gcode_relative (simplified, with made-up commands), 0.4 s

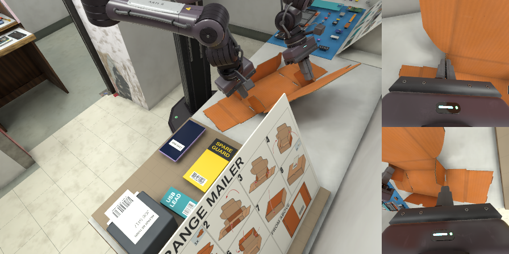R 519 -62 98, -6 40 -92, 13 -91 -40, 0. L 524 197 66, 56 18 -81, 23 -97 -5, 2. Base. Camera 995 -383 627, -62 17 -77, 39 92 -11

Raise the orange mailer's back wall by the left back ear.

T1 G91 G1 X9.0 Y-50.0 Z-4.1 A4.1 B0.6 C0.1 S0.0
T2 G91 G1 X-16.5 Y-4.8 Z-1.4 A3.6 B-16.9 C4.1 S0.1
